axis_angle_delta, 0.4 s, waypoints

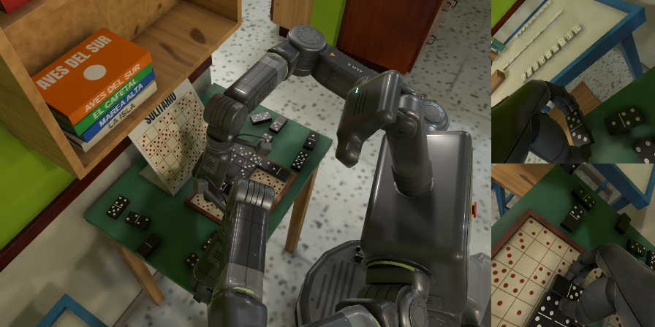R 518 15 31, -8 -29 -96, 23 93 -30, 26, tips 15 25 125, 24 66 126, 7 66 126, -10 43 56, -22 42 51. L 453 239 58, 0 0 -100, -28 -96 0, 51, tips 15 -11 124, 24 -78 125, 7 -77 125, -10 -43 56, -22 -41 51. Base. Camera 301 473 877, 19 -53 -83, -94 -34 0

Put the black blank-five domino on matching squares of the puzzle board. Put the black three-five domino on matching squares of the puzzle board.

right position: -0.5 -0.6 1.7; rotation: 0.21 -0.08 0.97 2.6; gripper: 3.5; thumb: 0.0 -0.5 0.0; index: 0.0 0.6 0.0; middle: 0.0 0.6 0.0; ring: 0.0 -0.1 0.4; little: 0.0 -0.1 0.3
left position: -0.1 -0.6 0.1; rotation: 0.27 0.15 -0.95 1.6; gripper: 3.7; thumb: 0.1 -1.6 -0.2; index: 0.0 0.7 -0.1; middle: 0.0 0.9 -0.2; ring: 0.0 0.0 0.0; little: 0.1 0.1 0.1
base: 0.0 0.0 0.0
